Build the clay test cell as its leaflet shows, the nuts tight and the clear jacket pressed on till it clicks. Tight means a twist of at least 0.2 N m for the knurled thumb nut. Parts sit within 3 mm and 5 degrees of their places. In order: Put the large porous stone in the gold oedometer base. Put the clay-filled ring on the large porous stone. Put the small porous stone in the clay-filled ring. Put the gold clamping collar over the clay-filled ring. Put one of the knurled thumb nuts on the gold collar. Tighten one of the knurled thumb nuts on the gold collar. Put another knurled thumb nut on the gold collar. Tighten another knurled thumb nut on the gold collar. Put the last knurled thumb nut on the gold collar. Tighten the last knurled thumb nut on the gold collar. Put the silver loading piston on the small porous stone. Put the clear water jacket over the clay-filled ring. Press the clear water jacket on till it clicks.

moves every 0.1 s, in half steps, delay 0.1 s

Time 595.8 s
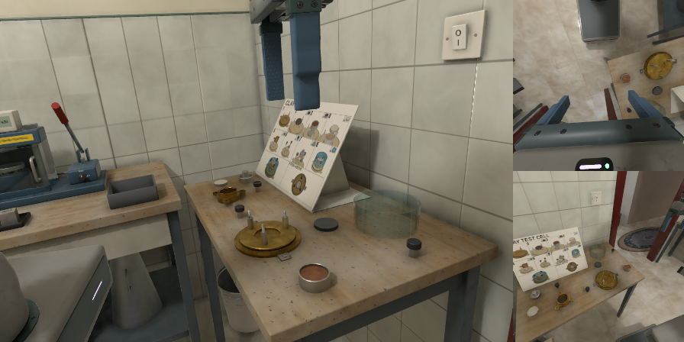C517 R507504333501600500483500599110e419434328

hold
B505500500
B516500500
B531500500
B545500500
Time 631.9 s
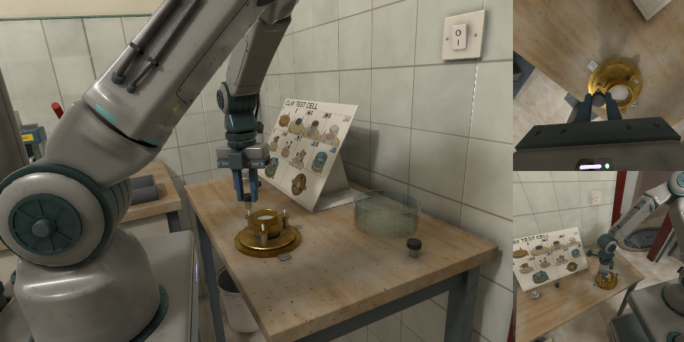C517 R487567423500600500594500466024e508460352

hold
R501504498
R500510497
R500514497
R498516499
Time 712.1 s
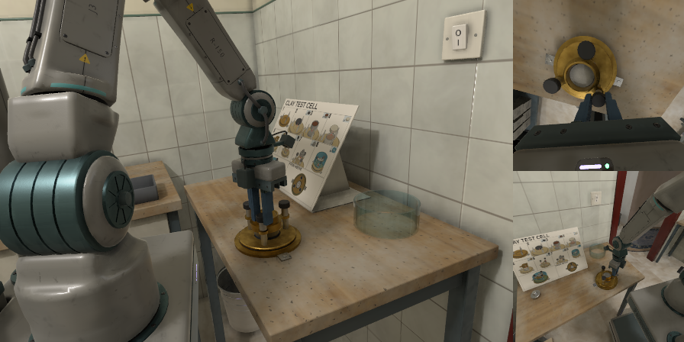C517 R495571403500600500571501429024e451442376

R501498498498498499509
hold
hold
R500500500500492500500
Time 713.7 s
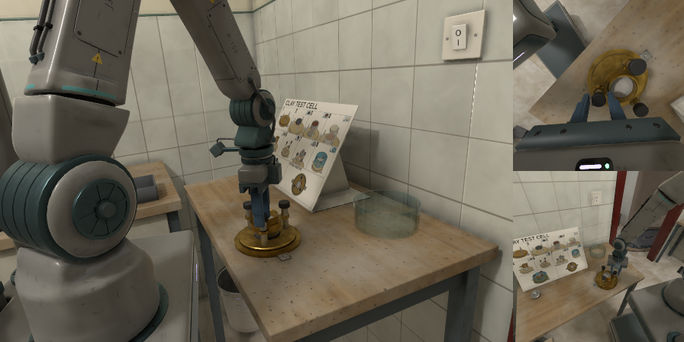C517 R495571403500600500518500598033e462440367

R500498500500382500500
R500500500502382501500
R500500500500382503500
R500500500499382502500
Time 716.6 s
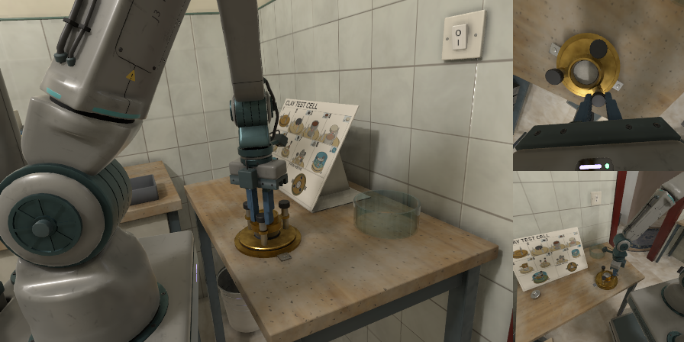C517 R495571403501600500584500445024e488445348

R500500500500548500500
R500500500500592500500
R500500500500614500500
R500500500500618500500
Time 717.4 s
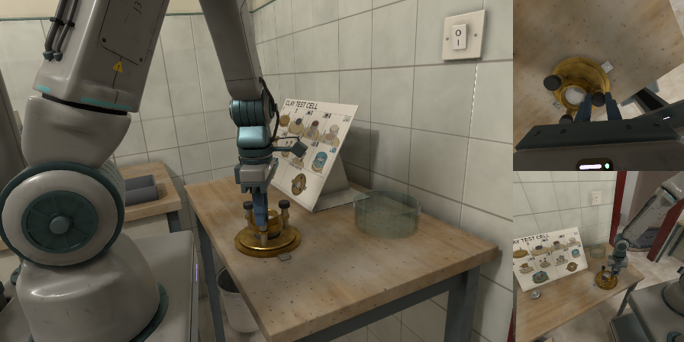C517 R495571403500600501470500405024e479441354

R501500498498618499500
R501500498498618499500
R501500498498618499500
R500500497498620499500
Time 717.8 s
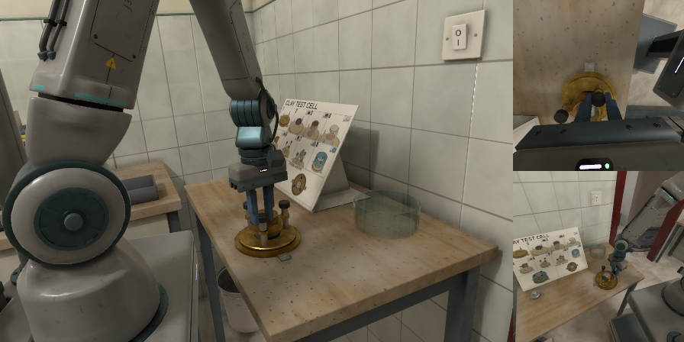C517 R495571404500600501408500461024e474440358

R500500497497620500500
R500500497497618500500
R500500497498618499500
R500500497498618499500
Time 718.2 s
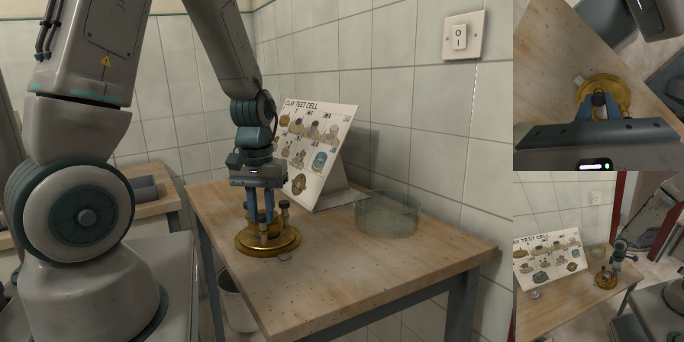C517 R495571404500600501411500545024e470440361

R500500497498618499500
R500500497498618499500
R500500497498620499500
R500500497498620499500
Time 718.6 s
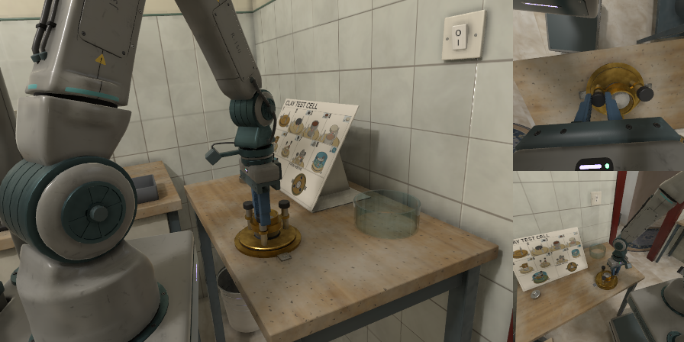C517 R495571404500600501476499597024e466440364

R500500497497618500500e473502522
R500500497497618500500
R500500497498618499500
R501500498498620499500
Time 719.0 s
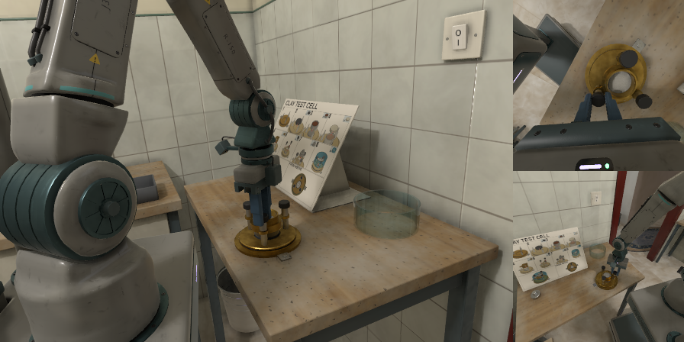C517 R495571403500600501558499581024e461440368

R501500498498620499500
R501500498498618499500
R501500498498618499500
R501500498498618499500
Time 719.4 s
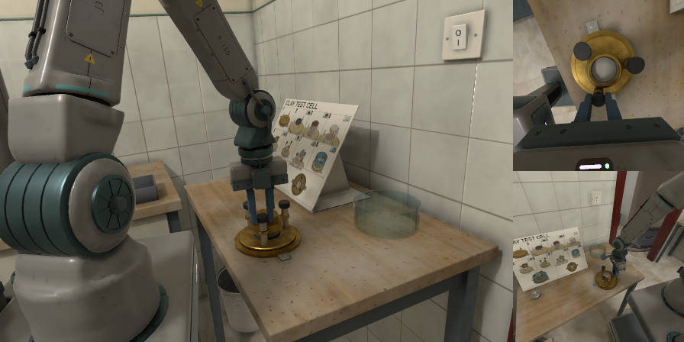C517 R495571403500600501600500508024e456441371

R501498498498620499500
R501498498498612499500
R501498498498570499500
R501498498500526500500
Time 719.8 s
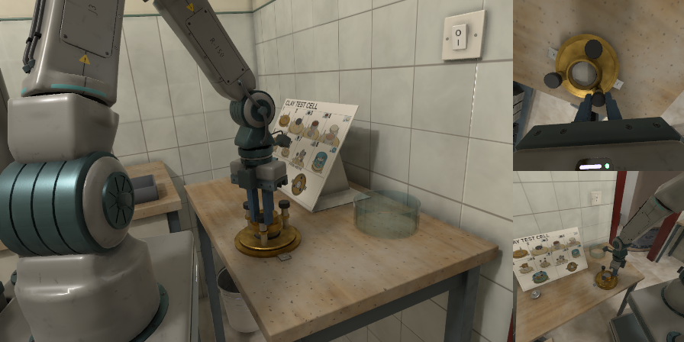C517 R495572403500600501575500433024e451442375

hold
hold
R501498498498500499510
R501498498498500499509
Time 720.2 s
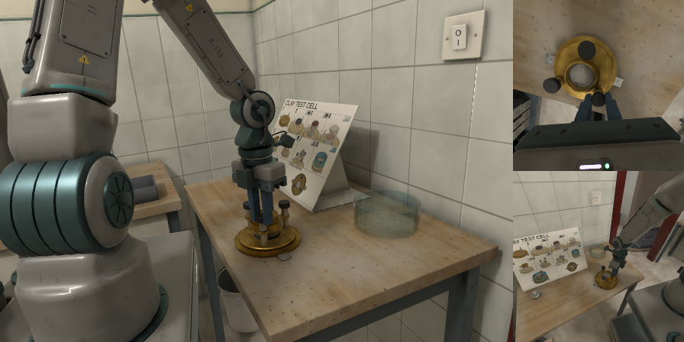C517 R495572403500600501571500430027e450442376

R500500500500490500500
R500502500499450502500
R500500500499408502500
R500500500502386501500
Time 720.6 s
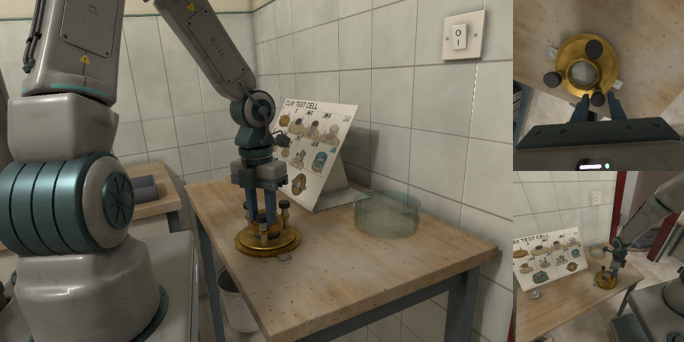C517 R495572403500600499586500448033e451442376

R500500500502382501500
R500500500500382500500
R500498500500382500500
R498498499500380503500
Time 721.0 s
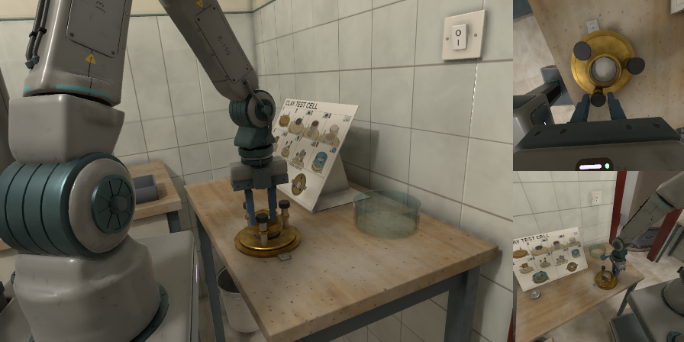C517 R495571404501600500595499531033e456441371

R498500499500380503500
R500500500502382501500
R500500500500382500500
R500500500500382500500
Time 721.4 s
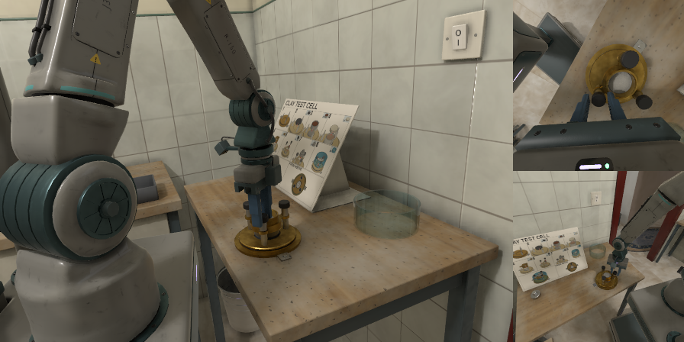C517 R495571403500600500538500592033e461440367

R500500500500382500500
R500500500500382503500
R500500500500380503500
R500500500500380500500
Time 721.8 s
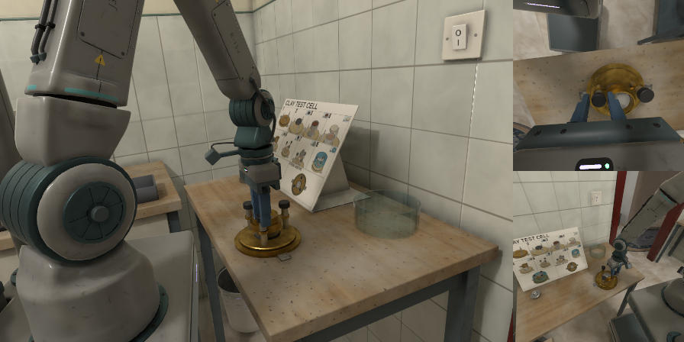C517 R495571403500600500465500594033e465440364

R500500500500382500500
R500500500500382500500
R501500498502382501500
R500500500502382501500
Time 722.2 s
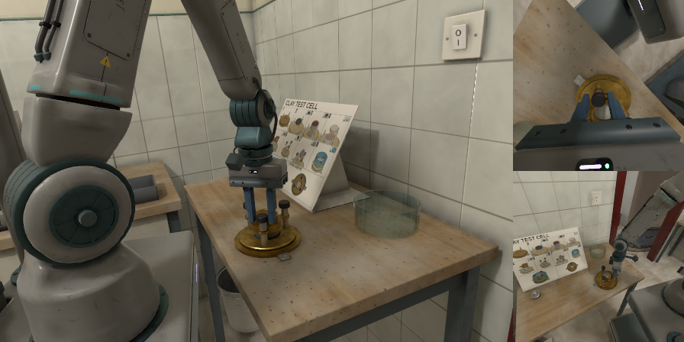C517 R495571403500600500403500523033e469440361

R500500500500382500500
R500500500500380500500
R498500499499380502500
R498500499499382502500
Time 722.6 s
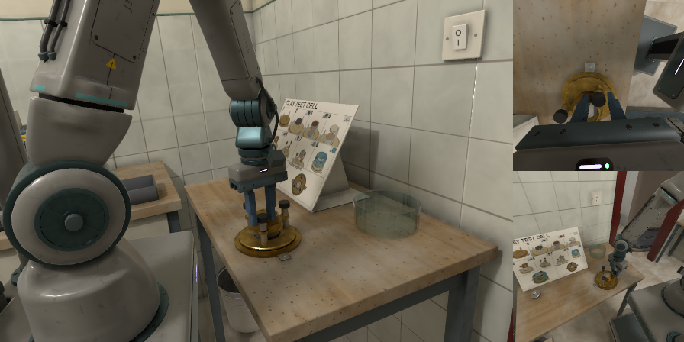C517 R495571403500600500413501450033e474441358

R500500500502382501500e520504485
R500500500502382501500
R500500500502382501500
R500500500502382501500
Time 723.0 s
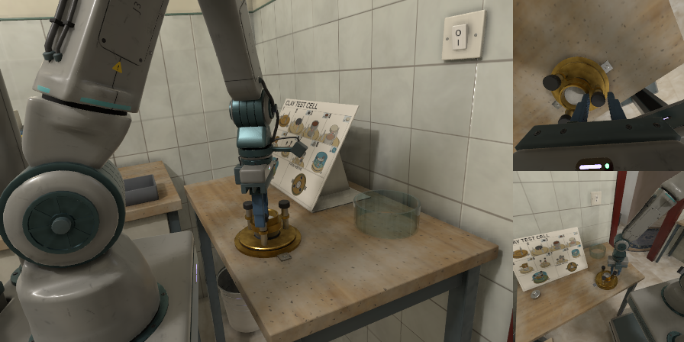C517 R495571403500600500492500400033e479441355

R500500500502382501500
R500500500500380500500
R500500500500388500500
R500500500502430501500
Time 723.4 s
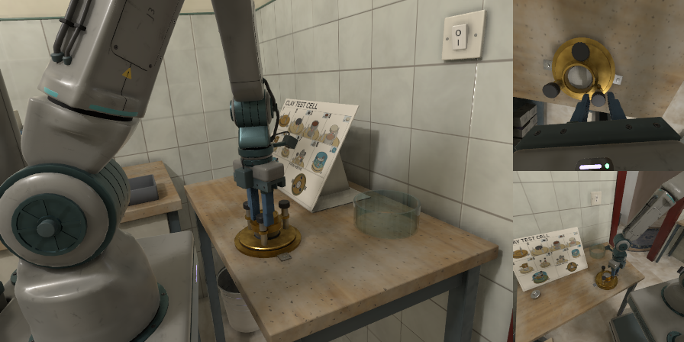C517 R495571403500600500571500429033e485444350

R501500498502474501500
R500500500500496500500
hold
hold
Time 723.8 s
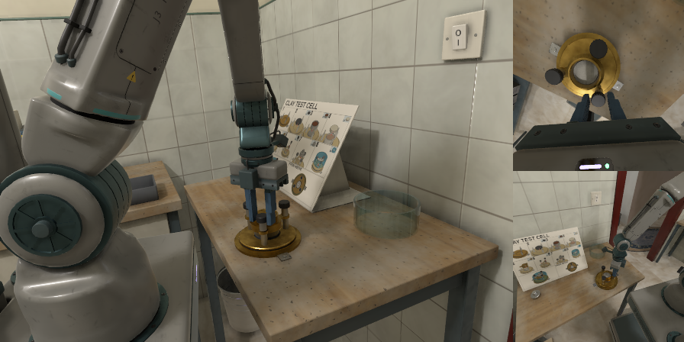C517 R495571403500600500584500446033e489445348

R500500500500500500467
hold
hold
hold
R500500500500510500500
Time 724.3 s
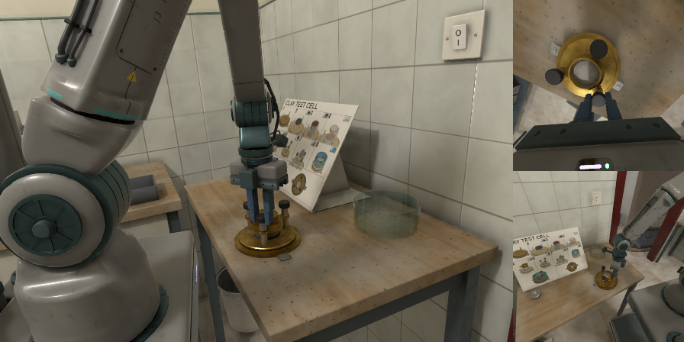C517 R495571403500600500584500446024e489445348

R500500500500550500500
R500500500500594500500
R500500500498618499500
R500500500498624499500
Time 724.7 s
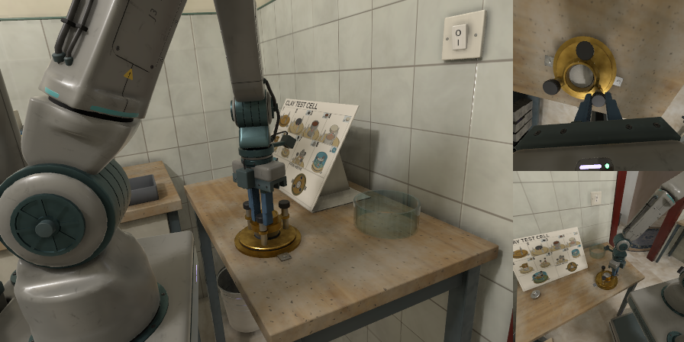C517 R495571403500600500561500421024e486444350

R501500498498624499500
R501500498498622499500
R501500498498622499500
R501500498498622499500
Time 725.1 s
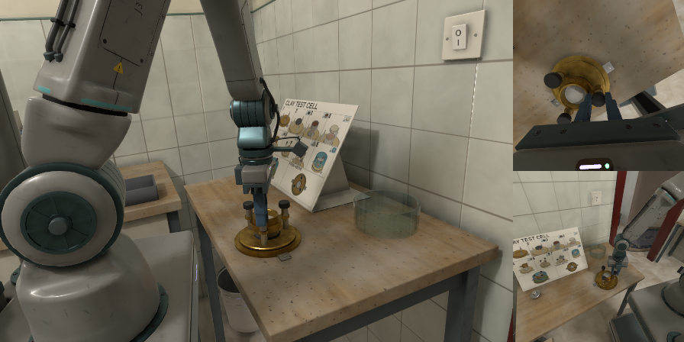C517 R495571403500600501476501403024e479442354

R501500498497622500500
R501500498497624500500
R500500497497624500500
R500500497497622500500
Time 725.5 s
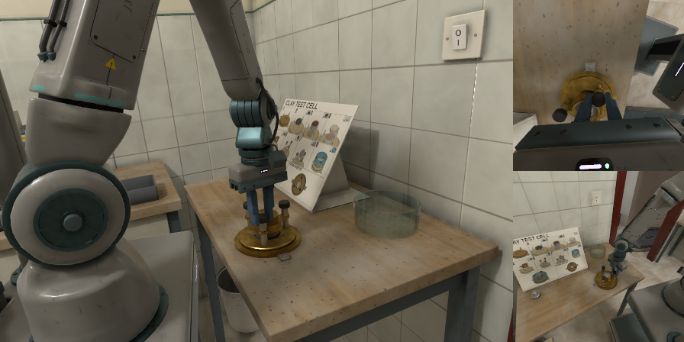C517 R495572404500600501409501458024e473440358

R500500497497622500500
R500500497497624500500
R500500497497624500500
R500500497497622500500
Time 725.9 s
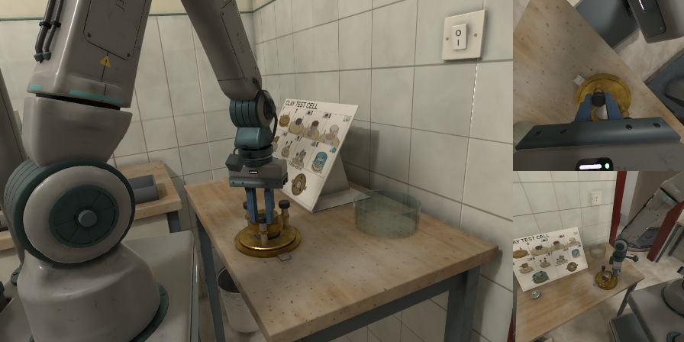C517 R495572404500600501410500544024e469440361

R500500497497622500500
R500500497498622499500
R500500497498624499500
R500500497498624499500
